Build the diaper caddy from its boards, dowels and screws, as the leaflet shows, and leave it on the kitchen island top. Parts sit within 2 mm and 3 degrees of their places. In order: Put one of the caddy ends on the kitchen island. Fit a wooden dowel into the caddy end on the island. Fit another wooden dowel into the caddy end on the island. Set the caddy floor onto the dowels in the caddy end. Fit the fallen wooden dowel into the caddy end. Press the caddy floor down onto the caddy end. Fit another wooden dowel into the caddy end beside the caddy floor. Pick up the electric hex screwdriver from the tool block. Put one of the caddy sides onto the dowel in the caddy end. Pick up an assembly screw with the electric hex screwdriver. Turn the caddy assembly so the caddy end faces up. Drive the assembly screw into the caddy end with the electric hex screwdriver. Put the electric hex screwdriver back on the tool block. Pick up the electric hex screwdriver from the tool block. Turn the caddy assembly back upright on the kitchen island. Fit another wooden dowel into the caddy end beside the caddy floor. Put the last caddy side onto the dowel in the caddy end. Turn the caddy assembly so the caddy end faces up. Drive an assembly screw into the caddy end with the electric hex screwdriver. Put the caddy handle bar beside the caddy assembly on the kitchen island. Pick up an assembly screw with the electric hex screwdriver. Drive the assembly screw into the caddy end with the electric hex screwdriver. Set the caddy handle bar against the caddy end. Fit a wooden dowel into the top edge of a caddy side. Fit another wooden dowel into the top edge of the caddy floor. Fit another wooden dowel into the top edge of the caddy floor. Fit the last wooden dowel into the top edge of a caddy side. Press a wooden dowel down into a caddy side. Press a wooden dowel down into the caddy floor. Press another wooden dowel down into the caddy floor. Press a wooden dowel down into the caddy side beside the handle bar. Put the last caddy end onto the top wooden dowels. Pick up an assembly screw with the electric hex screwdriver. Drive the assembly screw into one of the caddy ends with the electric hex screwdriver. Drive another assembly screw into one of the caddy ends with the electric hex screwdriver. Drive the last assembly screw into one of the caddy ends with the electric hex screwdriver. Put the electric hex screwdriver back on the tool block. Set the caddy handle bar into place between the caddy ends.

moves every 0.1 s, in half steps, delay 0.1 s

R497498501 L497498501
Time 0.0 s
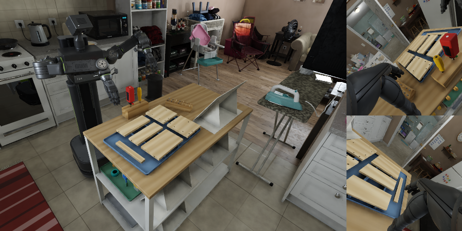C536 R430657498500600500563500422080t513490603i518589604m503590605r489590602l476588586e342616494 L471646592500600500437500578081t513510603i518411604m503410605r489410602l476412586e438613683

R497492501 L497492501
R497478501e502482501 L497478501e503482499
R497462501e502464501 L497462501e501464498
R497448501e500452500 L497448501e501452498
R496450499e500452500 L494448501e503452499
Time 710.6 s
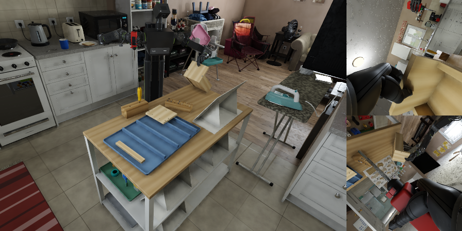C536 R441611629536505407593510536031t513497605i521544600m504538600r488540599l476548590e353631709 L566651644492566426557564552008t515472604i519450605m505452604r491465547l482465543e597655757

L415486436494502505500
L418490436494502505500
L423494439494500505500
L433498449
L449502465495500504500
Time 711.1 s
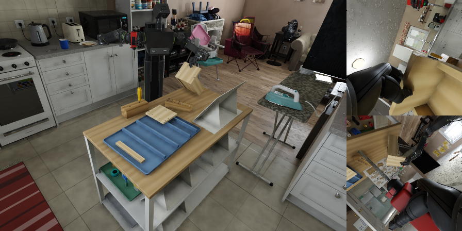C536 R441611629536505407593510536031t513497605i521544600m504538600r488540599l476548590e353631709 L549650630489564424555568549008t515472604i519450605m505452604r491464547l482465543e589661739

L469508481t503459472i496523488m499517490
L486510493
hold
hold
hold
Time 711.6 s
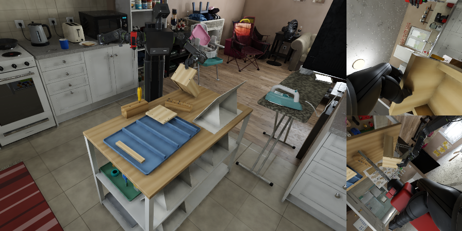C536 R440611629536504407593510536031t513497605i521544600m504538600r488540599l476548590e353631709 L543652625488562422554570547008t514471604i520450605m504451604r491464547l482465543e586664736

hold
hold
hold
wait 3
Lt503460473m500519489
hold
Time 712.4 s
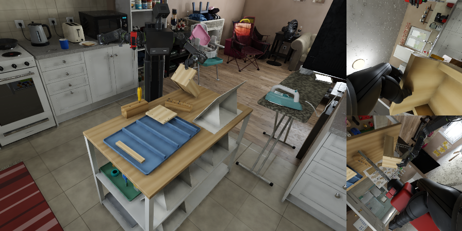C536 R440611629536505407593510536031t513497605i521544600m504538600r488540599l476548590e353631709 L543652625488562422554570547008t514471604i520450605m504451605r491464547l482465543e586664736

L504498505
L511498515495500504500
L522494528489500509500
L537492545481500516500
L548492560477500523500
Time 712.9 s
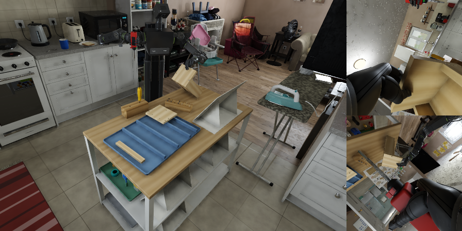C536 R441611629536505407593510536031t513497605i521544600m504538600r488540599l476548590e353631709 L546652627486559421552573545008t512472604i520451605m505450605r491464547l482465543e588664741

L558494567475500526500
L565498567473498528500t506460473m499520487
L568504567471498528500
L568510567471498528500
L568518571471498528500
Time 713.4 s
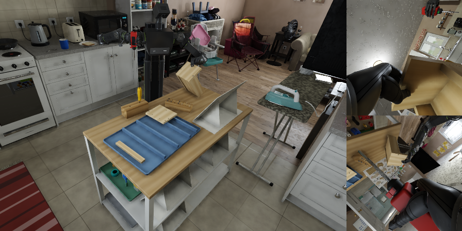C536 R440611629536505407593510536031t513497605i521544600m504538600r488540599l476548590e353631709 L558650640477539411536589530008t511470603i520450605m505449605r491464547l482465543e582679756

L565526572472498527500t507462475i495524487m499523485
L563532570472498527500
L561538567472500527500t507465477i495527485m499525484e405566514
L552542558473500525500t508465475i495527487m499525486e419550507
L544542550477500523500
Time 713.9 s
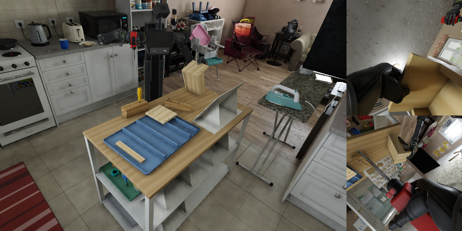C536 R440611630536504407593510536031t513497605i521544600m504538600r488540599l476548590e353631708 L572653655473514405516598510008t511466602i520446606m505445606r491464547l482465543e562695761

L533540537483500517500
L525536527488502514500
L515530517492502509500
L506526509495502507500
L499520502
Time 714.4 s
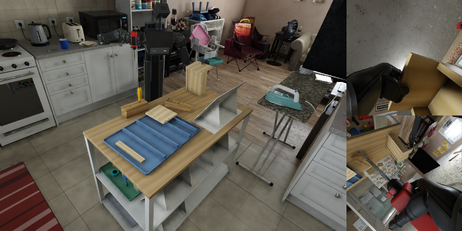C536 R441611630536504407593510536031t513497605i521544600m504538600r488540599l476548590e353631708 L580656663473498404504600496008t512464601i520444607m505444606r491464547l482465543e555699761

L495518497
hold
hold
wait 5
L497520498502502501500
L501524503498502503500
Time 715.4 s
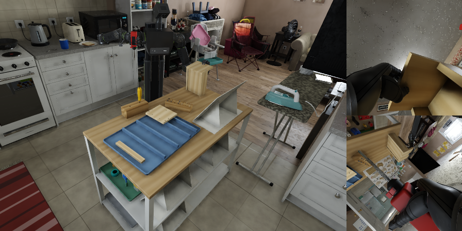C536 R440611630536504407593510536031t513497605i521544600m504538600r488540599l476548590e353631708 L580657663473496404503600495008t512464601i520444607m505444606r491464547l482465543e554699761

L508530510494502508500
L513534514493502510500e464512485
L511532512493502510500e464510485
L508528510494502508500
L504524505497502505500
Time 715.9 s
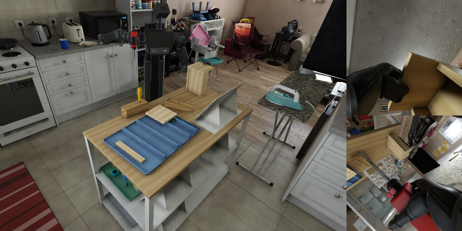C536 R441611630536504407593510536031t513497605i521544600m504538600r488540599l476548590e353631708 L584660667473488404496599488008t512464601i520444607m505443606r491464547l482465543e549701759

L502520501498502503500
L499516497
L496514495502500501500
L497514493
hold
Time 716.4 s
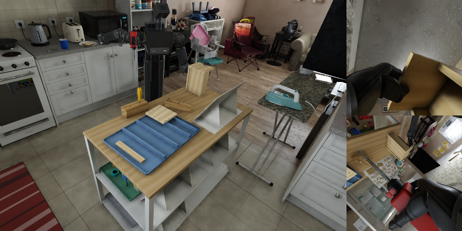C536 R440611630536504407593510536031t513497605i521544600m504538600r488540599l476548590e353631708 L585661668474484405494599485008t512464601i520444607m505443606r491464547l482465543e548701758

hold
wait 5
L503500499500500500500
hold
hold
hold
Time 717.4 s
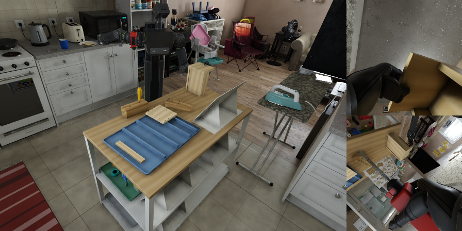C536 R440611629536505407593510536031t513497605i521544600m504538600r488540599l476548590e353631708 L585660668474484405494599485008t513465601i521445606m505445606r491464547l482465543e548701758

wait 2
L501498503500500500500
hold
Lt507465474i495527487m499524486
hold
L501496503
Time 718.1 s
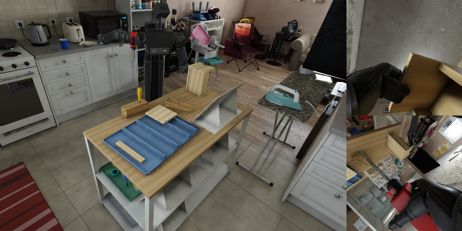C536 R440611629536505407593510536031t513497605i521544600m504538600r488540599l476548590e353631708 L586660668475484405494599485008t513467602i521447606m505446606r491464547l482465543e548701758

hold
Lt507464475i495525488m499523487
hold
hold
L501500503t503477489i498514495m500513494
Lt500497499i501501500m501501500
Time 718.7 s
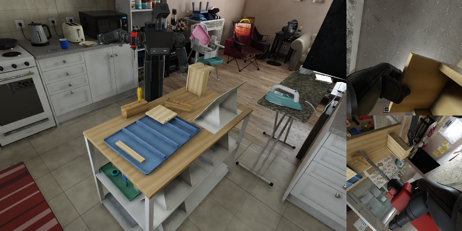C536 R440611629536505407593510536031t513497605i521544600m504538600r488540599l476548590e353631709 L586660668474484405494599485008t513468603i520448606m504447606r491464547l482465543e548701758

Lt500500499i501498500m501499500
Lt500500499i500498500m500498500
Lt500501500i500498500m500498500
L501500503t500502500i500498500m500498500
Lt500509501i500493499m500492499r500500501l500501502
Lt500516501i499489499m500488499r500502505l500501503
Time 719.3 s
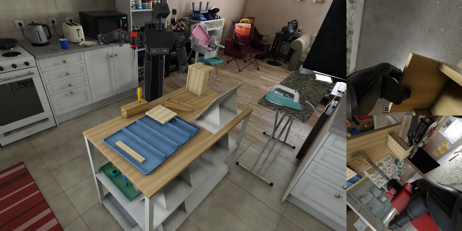C536 R440611629536505407593510536031t513497605i521544600m504538600r488540599l476548590e353631709 L586660668474484405494599485015t513471603i521444606m505443606r491464547l482465543e548701758

Lt500516501i499489499r500501504
Lt500511501m500494500r500501506l501501504
Lt500506501
Lr500501504l501501503
L502506508502502501500r500500502
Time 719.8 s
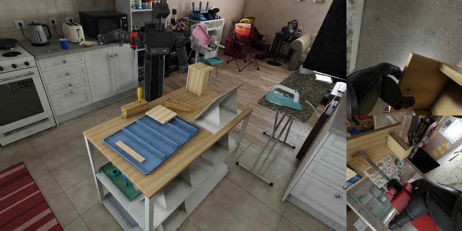C536 R440611629536505407593510536031t513497605i521544600m504538600r488540599l476548590e353631709 L586660668474484405494599485044t512488604i520432605m505432605r492466554l482467548e548701758

L501518520504502501500l500500501
L504526539i500501500r500500501l500500501
L513524562503502499500
L518516573
L518512566
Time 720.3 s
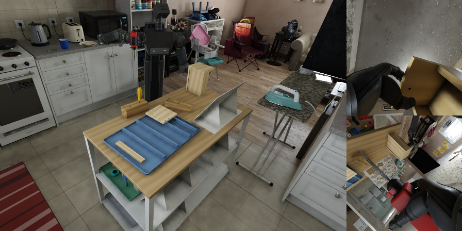C536 R440611629536505407593510536031t513497605i521544600m504538600r488540599l476548590e353631709 L587664675473486405494599487046t513489605i520431605m505431606r492466556l482467550e547702765

L513506548m500501500
hold
hold
L502500504
hold
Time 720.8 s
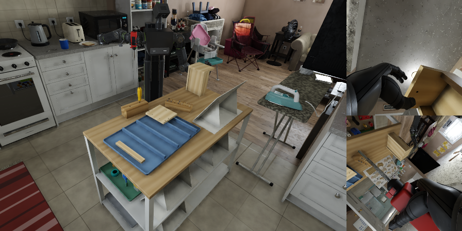C536 R440611629536505407593510536031t513497605i521544600m504538600r488540599l476548590e353631708 L589665683473486405494599487044t513489605i520433605m505432605r492466556l482467550e547702768

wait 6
Li500499501
Lt500504500i500495501m500498500r500501502
Lt500511501i499488501m499491501r500500517l501503507
Lt500518500i498485500m499483501r498482540l500495528
Lt500518499i498486499m498481500r497456544l496471540
Li499489498m499486499r497445529l492446529
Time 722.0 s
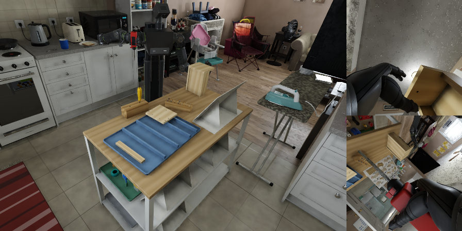C536 R440611629536505407593510536031t513497605i521544600m504538600r488540599l476548590e353631709 L589665683473486405494599487076t513505605i518417606m504417607r490453594l482465577e547702768

Li499494498r500463510l495451511
Lr501482499l498471497
Lr501492499l500490496
R508500498500496500500 L500500500503500502500t500496501i500504501m500504500r500502499l500508503
R527504489501488503500 L499504497510504507500t500491501i500510500m500510499r500509499
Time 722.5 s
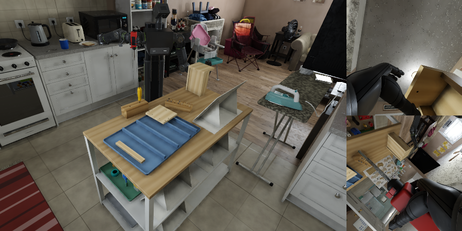C536 R441611629536504407592510537031t513497605i521544600m504538600r488540599l476548590e353630708 L589665683473486405493599488081t512510603i517414605m504411606r490413603l477417588e547702768

R548512473499478504500 L501508496520508516500t500486501i500511500m500511500l500511503e501500513
R569522453499474504500 L502510497531510526500t500487500m500512500r500511500l500505500
R583532436500474500500 L503512502537510535500t500489500i500507499m500512500r500511500
R587540427498480496500 L503512509538508541500t500497500i500502500m500501500r500506500l500498499
R590548423497488493500 L503514514537504545500t501482499i500511500m500505500r500505500l500500499
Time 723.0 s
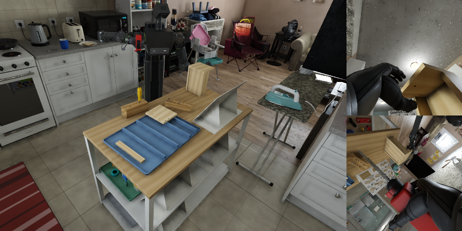C536 R455617619552505414585511552031t513497605i521544600m504538600r488540599l476548590e360619695 L589668682468501405474596510053t513493604i517428605m504428605r490430602l477429592e548701776

R588552425497498491500 L498514513536500547500t500496500i500503500m500503500
R589556428498504492500 L492518509535498548500i500504500
R591558432498508492500 L484522501536498547500m500504500e530466579
R593560436499510494500 L478526497536498547500e546456578
R595560440499512494500 L471530490536498547500e558446571
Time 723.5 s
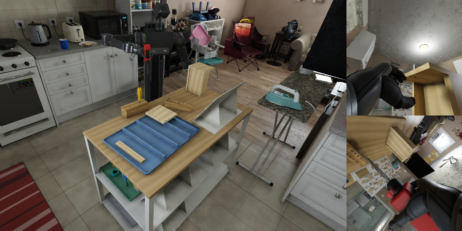C536 R474629602551500414586507551031t513497605i521544600m504538600r488540599l476548590e376623676 L587672683465515408444575534044t513489605i517432605m504432605r490432602l477430591e553696793

R596560445499512497500 L463534487532496549500e562444558
R600558447499514497500 L454540485529496549500e558446543
R600560450499514497500 L448544491525496551500e547456530
R602560451499516497500 L444548500518498554500e523472523
R600564455500518500500 L448548512512498557500e500488522
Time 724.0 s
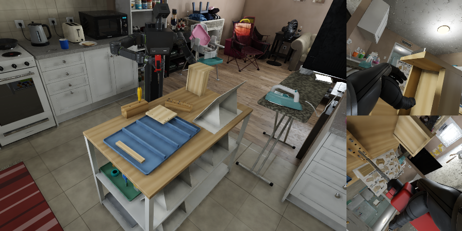C536 R495642589543499410590505543031t513497605i521544600m504538600r488540599l476548590e396635664 L577681680460520411420541545044t513489605i517433605m504433605r490432602l477430591e563686802

R595572461499520504500 L455544527506498558500
R585576472501518506500 L462536534502500557500
R569574485504514508500 L470524540497500549500
R549562495504510508500 L477512537495500538500
R532546503504506508500 L484504530496498527500
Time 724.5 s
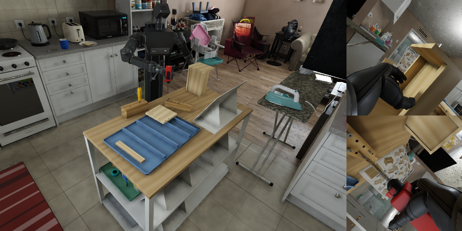C536 R513658582532502405594509532031t513497605i521544600m504538600r488540599l476548590e416645660 L569688686456505410411506544044t513489605i517433605m504433605r490432602l477430591e555686809

R518530505504504505500 L488498521496498517500
R509514504 L492496512496500509500
hold
hold
hold
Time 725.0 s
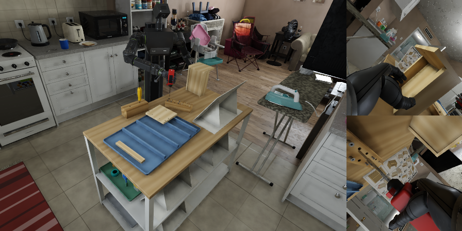C536 R515662583530504405595510531031t513497605i521544600m504538600r488540599l476548590e420646660 L568688689456500410410500544044t513489605i517433605m504433605r490432602l477430591e551686811

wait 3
R494496501 L497500501
R492496502 L496500499
hold
L496498502
hold
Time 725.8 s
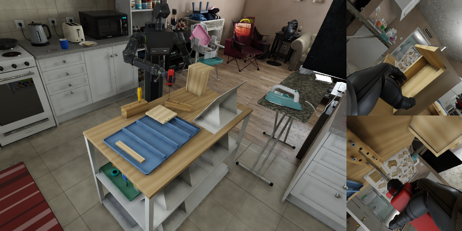C536 R514662583530504405595510531031t513497605i521544600m504538600r488540599l476548590e419646660 L568688689456500410410500544044t513489605i517433605m504433605r490432602l477430591e551687811

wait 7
R498502503
R498508503
R498514503
R498514503
R498510503
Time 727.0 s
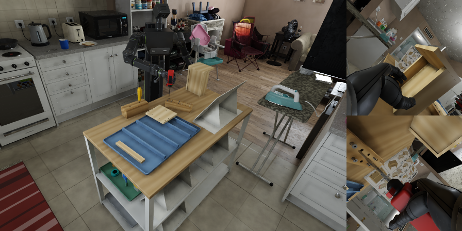C536 R514664583531504405595510531031t513497605i521544600m504538600r488540599l476548590e419648660 L568688689456500410410500544044t513489605i517433605m504433605r490432602l477430591e551687811

R498508503
R499508502
R499506502
R499504502
R498504503
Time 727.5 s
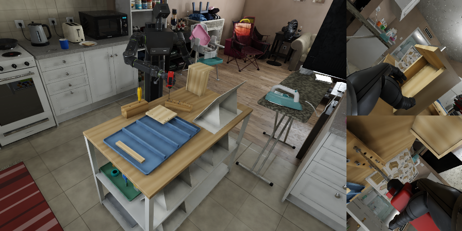C536 R514666583530504405595510531031t513497605i521544600m504538600r488540599l476548590e420650661 L568688689456500410410500544044t513489605i517433605m504433605r490432602l477430591e551687811

R498504503
R498504503
R499506502500500500500
hold
hold
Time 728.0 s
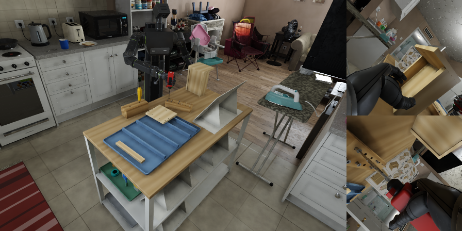C536 R514667583530504405595510531031t513497605i521544600m504538600r488540599l476548590e420651661 L568688689456500410410500544044t513489605i517433605m504433605r490432602l477430591e551687811

hold
hold
hold
R498502503
hold
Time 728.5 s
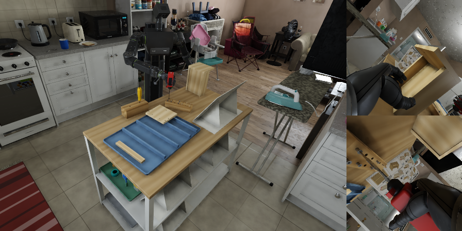C536 R514667583530504405595510531031t513497605i521544600m504538600r488540599l476548590e420651661 L568688689456500410410500544044t513489605i517433605m504433605r490432602l477430591e551687811

hold
hold
hold
hold
hold
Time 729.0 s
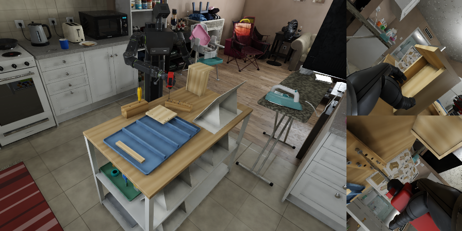C536 R514667583530504405595510531031t513497605i521544600m504538600r488540599l476548590e420651661 L568688689456500410410500544044t513489605i517433605m504433605r490432602l477430591e551687811

hold
hold
hold
hold
hold
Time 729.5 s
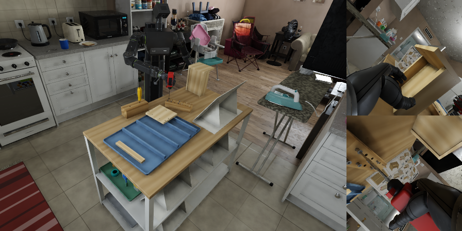C536 R514667583530504405595510531031t513497605i521544600m504538600r488540599l476548590e420651661 L568688689456500410410500544044t513489605i517433605m504433605r490432602l477430591e551687811

hold
hold
hold
hold
hold
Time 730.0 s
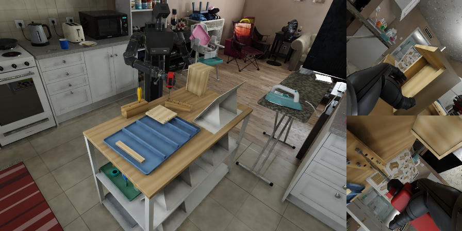C536 R514667583530504405595510531031t513497605i521544600m504538600r488540599l476548590e420651661 L568688689456500410410500544044t513489605i517433605m504433605r490432602l477430591e551687811

hold
hold
hold
hold
hold
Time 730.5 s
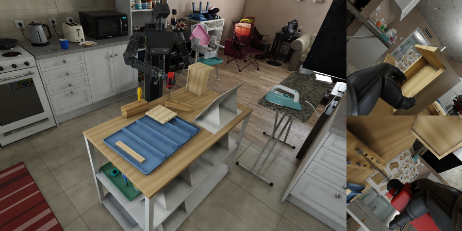C536 R514667583530504405595510531031t513497605i521544600m504538600r488540599l476548590e420651661 L568688689456500410410500544044t513489605i517433605m504433605r490432602l477430591e551687811

hold
hold
hold
hold
hold
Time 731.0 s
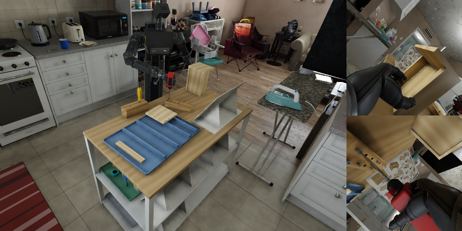C536 R514667583530504405595510531031t513497605i521544600m504538600r488540599l476548590e420651661 L568688689456500410410500544044t513489605i517433605m504433605r490432602l477430591e551687811

R499496502
R499488502
R499472502
R498454503
R498440503
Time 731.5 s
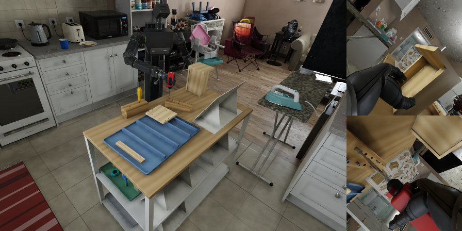C536 R515665583530504405595510531031t513497605i521544600m504538600r488540599l476548590e419648660 L568688688456500410410500544044t513489605i517433605m504433605r490432602l477430591e551687811

R496434502
R499434502
R497440501
R499454502
R498468503
